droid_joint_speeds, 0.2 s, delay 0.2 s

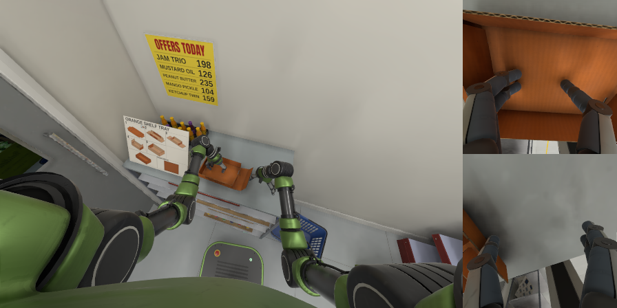R joints -10 2 102 29 -82 126, 489 -100 49, -3 -6 -100, -41 -91 7, 126, tips 0 -76 145, 12 74 147, -12 74 146. L joints 3 19 74 39 -102 79, 566 181 19, 0 0 -100, -21 -98 0, 63, tips 0 43 146, 12 -37 147, -12 -38 147. Torso joints 726. Base. Camera 105 12 862, 57 9 -82, 16 -99 0

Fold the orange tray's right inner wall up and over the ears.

[0.00, 0.00, 0.00, 0.00, 0.00, 0.00, 0.00, 0.000, 0.005, 0.001, 0.000, 0.000, 0.000, 0.000, 0.000, 0.000, 0.00, 0.00, 0.01, 0.00, 0.00, 0.00, 0.51, 0.000, -0.007, -0.001, 0.000, 0.000, 0.000, 0.000, 0.000, 0.000, 0.000, 0.000, 0.000, 0.00]
